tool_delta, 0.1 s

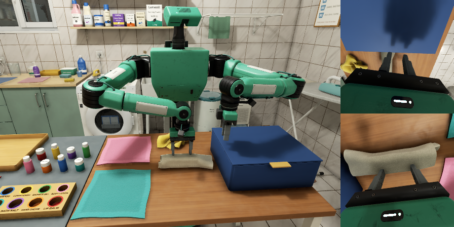R 52 533 796, 0 100 -2, -100 0 -7, 70. L 228 407 732, -1 100 1, -8 1 -100, 30. Base. Camera 1391, 0 39 92, 100 0 0

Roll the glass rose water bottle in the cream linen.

R489501518500497500500 L500501500500500500500 B500500500
